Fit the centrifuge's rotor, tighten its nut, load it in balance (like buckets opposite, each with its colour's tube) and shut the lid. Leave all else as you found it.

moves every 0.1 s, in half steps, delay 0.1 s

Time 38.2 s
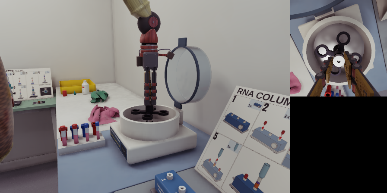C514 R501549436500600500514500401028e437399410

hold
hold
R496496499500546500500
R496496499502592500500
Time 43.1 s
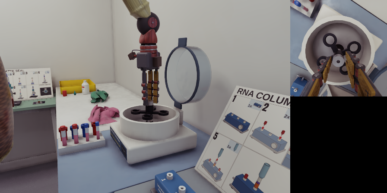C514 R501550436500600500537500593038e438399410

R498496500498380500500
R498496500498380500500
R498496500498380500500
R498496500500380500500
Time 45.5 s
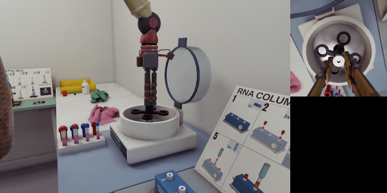C514 R501550435499600500515500401028e438398410

R498496502500586500500
R498496502500610500500
R496496501500612500500
R496496501502612500500
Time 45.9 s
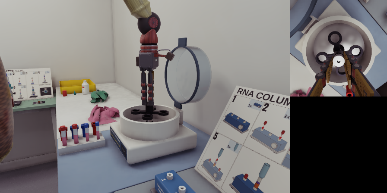C514 R501550435499600500459500409028e438398410

R496496501502612500500
R496496501502612500500
R496496501502612500500
R496496501502612500500
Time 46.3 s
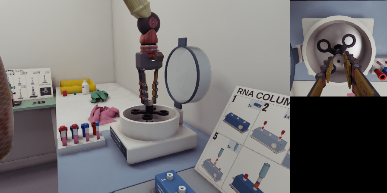C514 R501550435500600500407500464028e438398410

R496496501502614500500
R496496501502614500500
R496496501502612500500
R496496501502612500500
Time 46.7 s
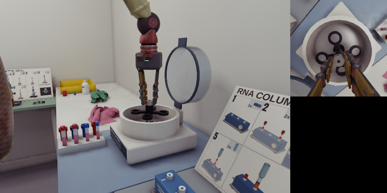C514 R501550435500600500408500540028e438398410

R496496501502612500500
R496496501502612500500
R496496501502612500500
R496496501502612500500
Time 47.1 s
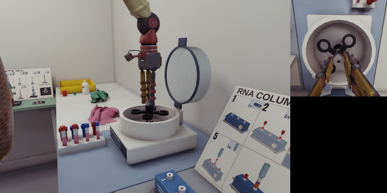C514 R501550435500600499463501593028e438398411

R496496501502612500500
R496496501502612498500
R496496501502614498500
R498496502502614500500
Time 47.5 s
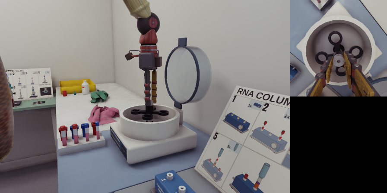C514 R501550435500600499547501588028e438398411

R498496502502612500500
R498496502502612500500
R498496502502612498500
R498496502502612498500
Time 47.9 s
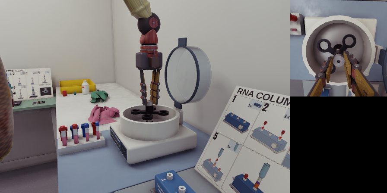C514 R501550435499600499596501529028e439398411

R498496502502612498500
R498496502502612500500
R498496502502612500510
R498496502502612498500
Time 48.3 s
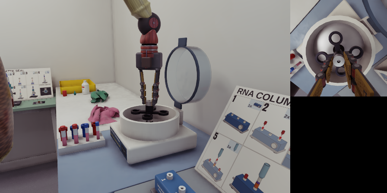C514 R501550435499600499593501463028e439398411

R498496502502606498500
R498496502500570500500
R496496499500530500500
hold
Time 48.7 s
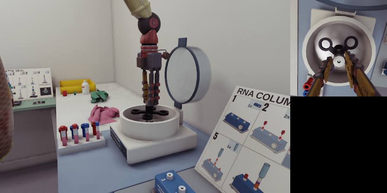C514 R501550436499600500555500417038e439398411

hold
hold
Re500520500
hold
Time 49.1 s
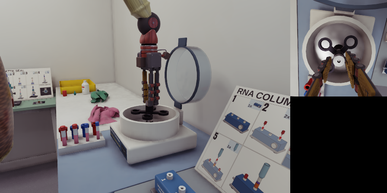C514 R501550436499600500555500417038e439398410

hold
hold
R496498499500456500500
R496498499500412500500
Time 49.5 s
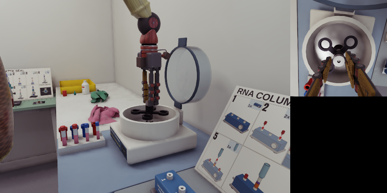C514 R501550436499600500563500422038e438399410

R498496500500386500500
R498496500498384500500
R498496500498384500500
R496496501500386500500
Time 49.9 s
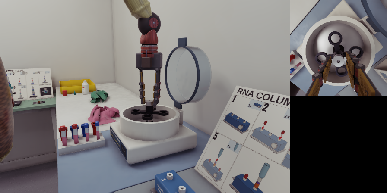C514 R501550436499600499600501490038e438399411

R496496499500386500500
R498496500500386498500
R498496500498386498500
R498496500498386500500
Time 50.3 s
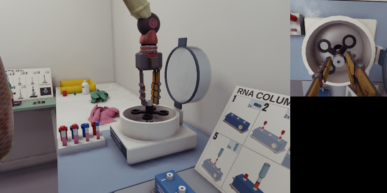C514 R501550436500600499577500564038e438398411

R498496500498384500500
R498496500500384500500
R498496500500386500500
R496496499498386500500
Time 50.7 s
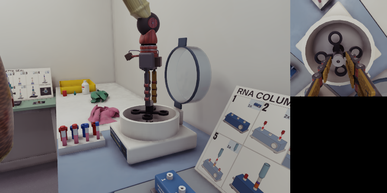C514 R501550436500600500508500600038e438398411

R496498499498386500500
R496496499500384500500
R498496500500384500500
R498496500500386498480
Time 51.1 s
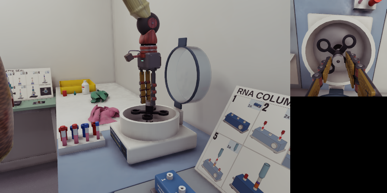C514 R501550436500600500434500575038e438398410

R498498500498386498500
R496498499498392500500
R496496501498428500500
hold
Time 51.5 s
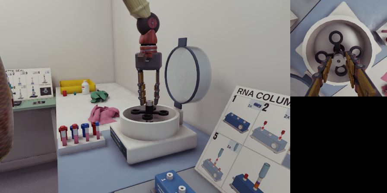C514 R501550436500600500401500515036e438398410

hold
hold
hold
hold
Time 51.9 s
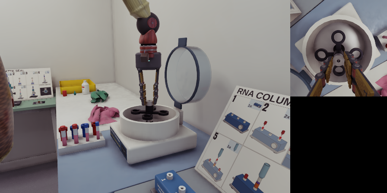C514 R501550436501600500401501513029e438398411

R496496499502546500500
R496496499502590502500
R496496499502616502500
R496496499502618502500
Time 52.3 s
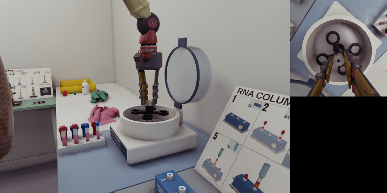C514 R501550436500600500414500550028e438398410

R496496499502618500500
R494496499502618500500
R494496501502618500500
R494496501502618500500
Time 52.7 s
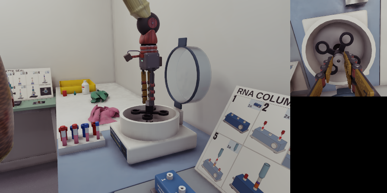C514 R501550435501600500488500599028e438398411

R496496501502618500500
R496496501502618500500
R496496501504620501500
R496496501504620501500
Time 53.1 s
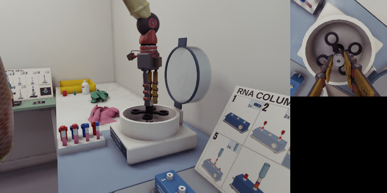C514 R501550435501600499556500583028e438398411

R498496502502618500500
R498496502502618500500
R498496502502618500500
R498496502502618500500
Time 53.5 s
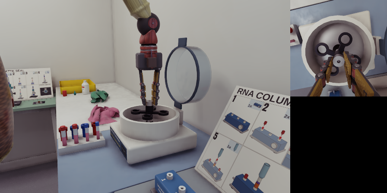C514 R501550435500600499599500515028e439398411

R496496501500620500500
R496496499500472500500
hold
hold
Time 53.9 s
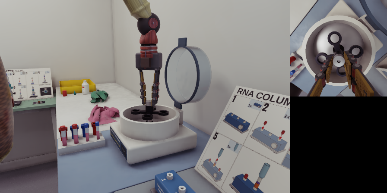C514 R501550435499600499598500479028e439398411

hold
hold
R498496502502526500500
R498496502502548500500
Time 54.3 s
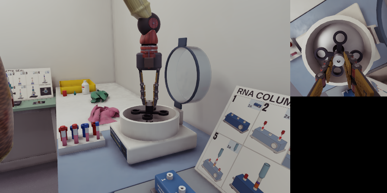C514 R501550435499600499600500496028e439398411

R498496502502542500500
R498496502502520498500
hold
hold
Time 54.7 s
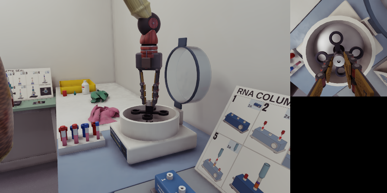C514 R501550435499600501597501474028e439398410

R498496502500502500510
hold
hold
hold
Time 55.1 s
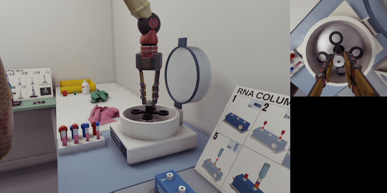C514 R501550435499600501596501473028e439398410

hold
hold
R496492499
R496472499
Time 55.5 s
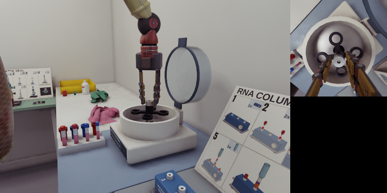C514 R501550436499600501596501473038e439398410

R496452499
R492446501
R482458501500502500500
R460478505
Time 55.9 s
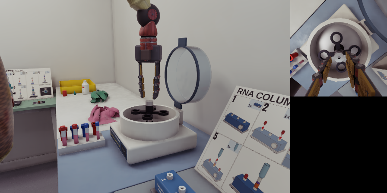C514 R500541436500600501596501472038e435391409

R441496510500502500500
R414514513498504502500
R400520514
R391522517500504500500
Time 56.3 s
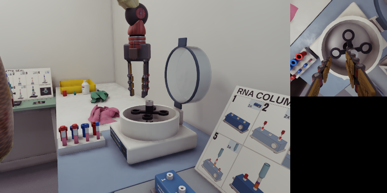C514 R488542438499600500596501471038e431388411

R387522516502504500500
R387522516502506500500
R389524516
R391526517500504502500
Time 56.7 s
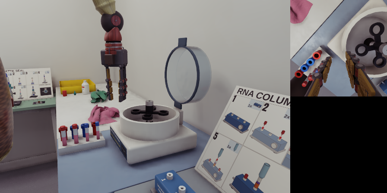C514 R463548442500600501595500467038e421385416

R397530516500504502500
R419542511500504502500
R442552508502504502500
R469552502502504502500
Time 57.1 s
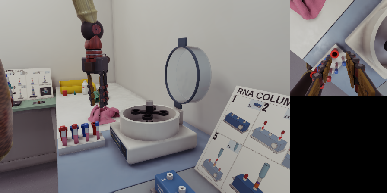C514 R447555444500600500594500465038e417386421

R488540500
R499520496
R497506495
hold
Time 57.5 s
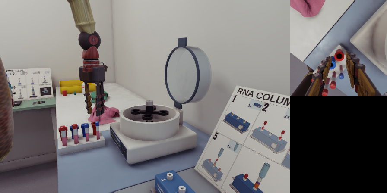C514 R444563445499600500593501464038e419393425

R498496498
hold
hold
hold
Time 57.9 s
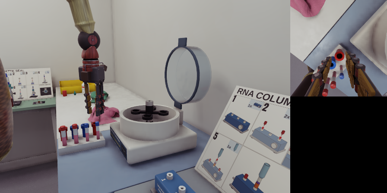C514 R444562445499600500593501464038e419393425

R503498496
R503498496
hold
hold
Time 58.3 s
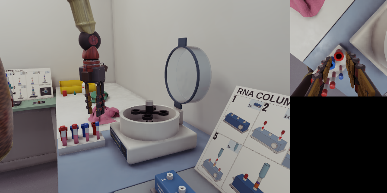C514 R445563445499600500593501464038e419393425

hold
R498510491
R496524487
R496538489
R499540496500500500490
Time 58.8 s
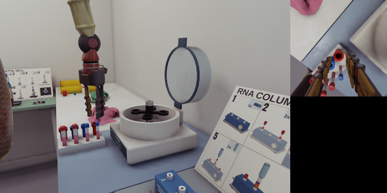C514 R444566443499600500593501464038e420395425

R498538498
R500532498
R498518498
hold
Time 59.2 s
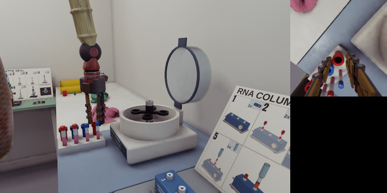C514 R445574443499600500593501464036e423402427

hold
hold
hold
hold
hold
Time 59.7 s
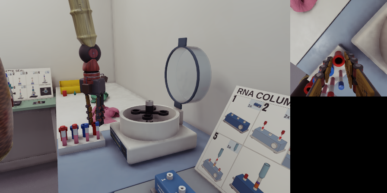C514 R444574443499600500593501464031e424403427

R498472498
R498446498
R500416498500492498500
R499404496500484500500
R509396496500478500500
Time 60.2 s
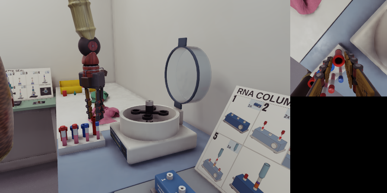C514 R444563443500600501594500467031e418391423

R523400494500476502500
R549410491498474502500
R573422489498474502500
R592436486498476500500
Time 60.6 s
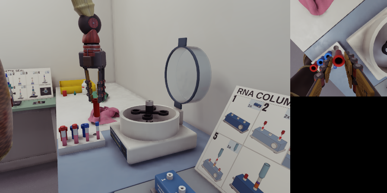C514 R449546442500600501598500481031e414380418

R601448484500478500500
R603454482500478500500
R603456482500478500500
R603456484498478498500
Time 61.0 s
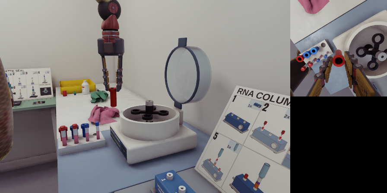C514 R468536440498600500600502497031e419377412

R601456484498478498500
R601456484500478498500
R600456486500478498500
R598464486500476498500
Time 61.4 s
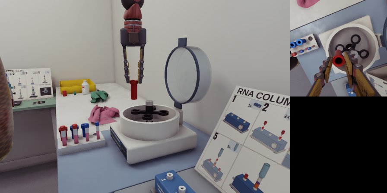C514 R489527437499600500599501513031e425379408

R594474487498476498500
R582498487500480498500
R565520492500484498500
R540546493
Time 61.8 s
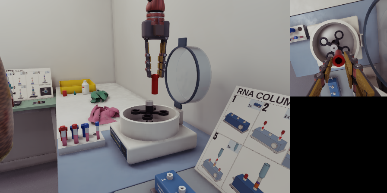C514 R509523434499600500596501528031e434384406

R523560498
R506558499
R500544500
R496520499
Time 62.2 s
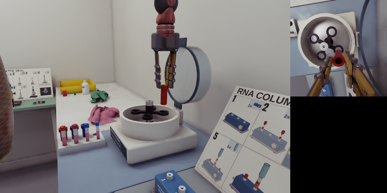C514 R515534433498600500595501532031e441394407

R494504499
R496496499
hold
hold
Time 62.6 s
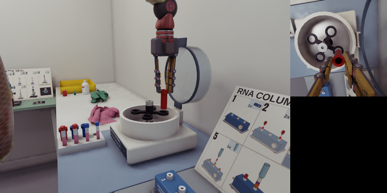C514 R515538433499600500595501532031e442396407

hold
R496496501
R493494503
hold
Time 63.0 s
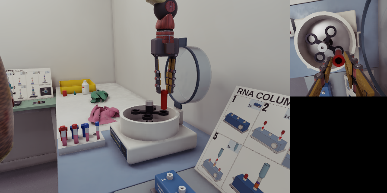C514 R515538433499600500595501532031e442396407

hold
hold
hold
R498506502
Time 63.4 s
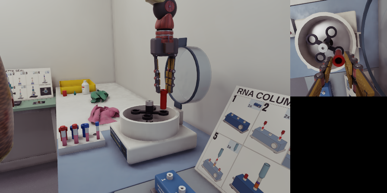C514 R515538433499600500595501532031e442396407

R498516502
R496522499
R498522500
R496530499
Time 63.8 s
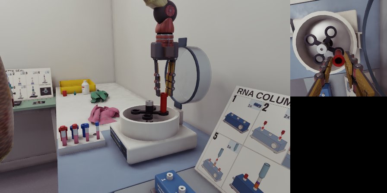C514 R515541434499600500595501532031e443398408

R496542499
R496550499
R498548500
R496540499
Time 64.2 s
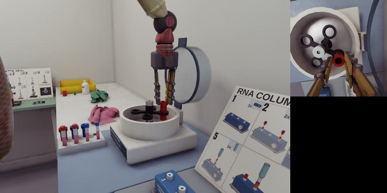C514 R515552433499600500595501532031e446406409

R496530499
hold
R496502501
hold
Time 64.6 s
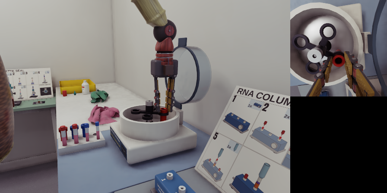C514 R515556433499600500595501532031e447409409

hold
R498496500
R498496500500500500510
R498496500500500500508
hold
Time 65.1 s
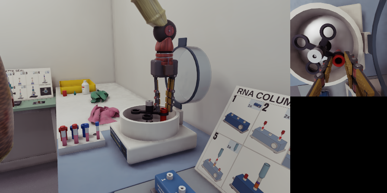C514 R515556433499600500595501532031e447409409

hold
hold
hold
R496484499
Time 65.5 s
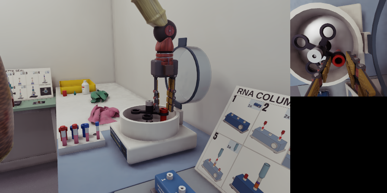C514 R515557433499600500595501532041e447409409

R496460499
R496440499500498498500
R492432501
R476442498500498500500
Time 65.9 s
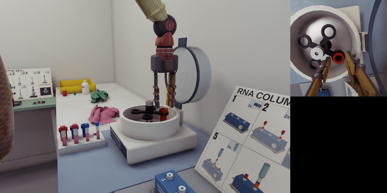C514 R515550433500600500595500532040e445404409

R456456496500498502500
R430476491500498502488
R408490489
R394500489500498500500
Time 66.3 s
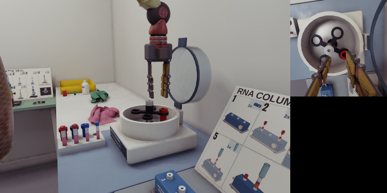C514 R507542432499600500594500533040e439394408

R388506488500496500500
R388508488
R390508488500498502500
R390508488500498502500
